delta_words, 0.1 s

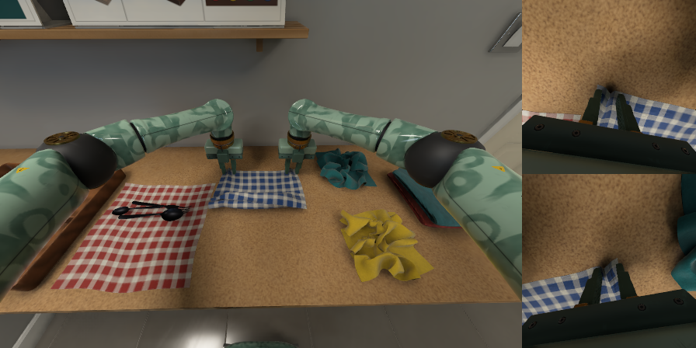R 110 433 441, -2 100 2, 100 2 0, 25. L -113 433 440, 0 100 2, 100 0 1, 25. Base. Head 0 46. Camera 1267, 0 72 70, 100 0 0

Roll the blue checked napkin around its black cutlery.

R left 2 down 3 close 5 L right 1 down 2 away 1 tipaway 0 close 4 B500500500
